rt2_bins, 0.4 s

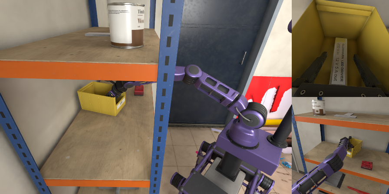R 445 -703 37, 34 -65 -67, -88 -47 1, 80. Camera 827 41 518, -63 -61 -49, -71 71 3

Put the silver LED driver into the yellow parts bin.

0 119 145 179 129 130 131 0
